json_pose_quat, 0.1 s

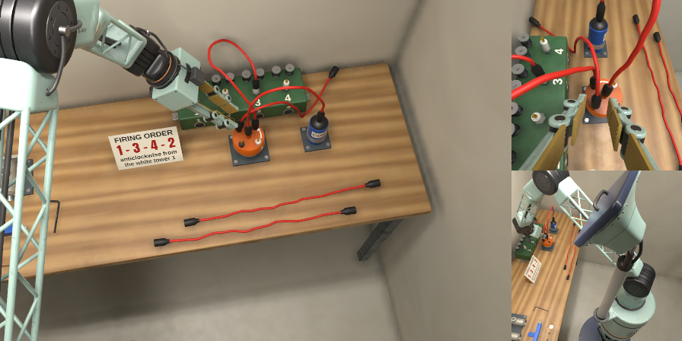R 772 360 168, 41 -40 -82, -66 -75 3, 38. Base. Camera 405 -205 1438, 24 29 -93, 77 -64 0
{"arm": {"position": [0.772, 0.360, 0.168], "rotation": [0.121, 0.895, -0.330, 0.274], "gripper": 0.038}, "base": [0.000, 0.000, 0.000]}

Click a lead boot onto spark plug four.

{"arm": {"position": [0.773, 0.359, 0.164], "rotation": [0.120, 0.895, -0.332, 0.272]}}
